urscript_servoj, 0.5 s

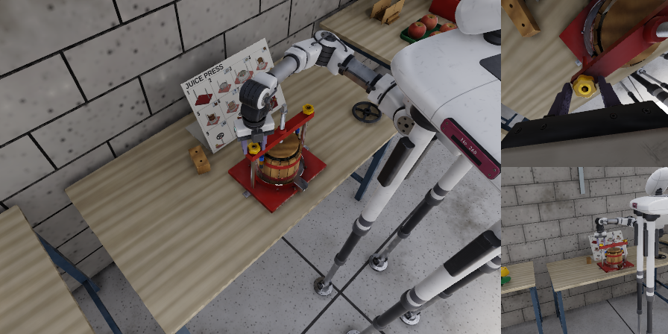R joints -18 98 -80 105 -80 99 -50, 399 452 967, 1 -1 -100, -11 -99 1, 48. Torso joints 600. Base. Camera -228 721 1806, 54 -22 -81, -38 -93 0
servoj([-0.3066, 1.7030, -1.3884, 1.8388, -1.3947, 1.7193, -0.8654])
rq_move(144)
set_torso([0.600])
set_base([0.000, 0.000, 0.0000])

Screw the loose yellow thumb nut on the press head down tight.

servoj([-0.3119, 1.6862, -1.3772, 1.8379, -1.4072, 1.7387, -2.0511])
set_base([0.000, 0.000, 0.0001])
